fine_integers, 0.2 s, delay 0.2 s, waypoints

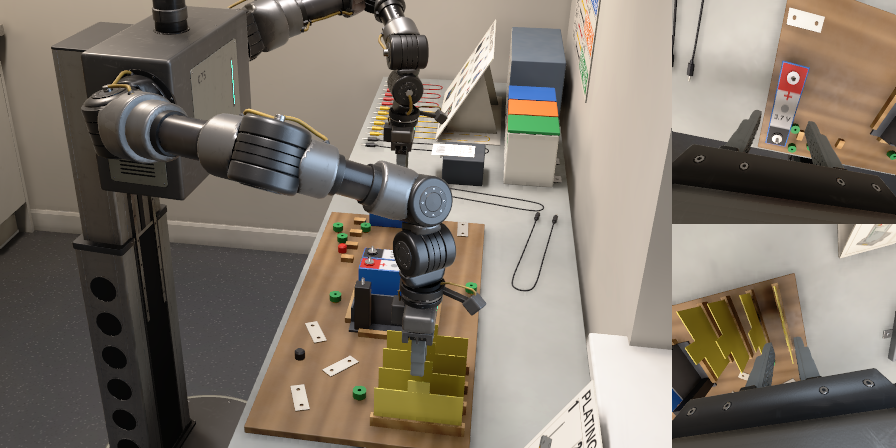R 611 -348 158, 0 0 -100, 10 -100 0, 28. L 430 353 160, 0 0 -100, 12 -99 0, 62. Base. Camera 798 -1446 1009, -25 84 -48, 96 28 -1
61122,-34842,15753,31357,1520,3,2792,43050,35326,15988,-31319,-1876,70,6172,0,0,0

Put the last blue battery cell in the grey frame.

61136,-34773,15782,31378,1534,-47,2792,43056,35299,14724,-31314,-1878,64,6172,1,0,5
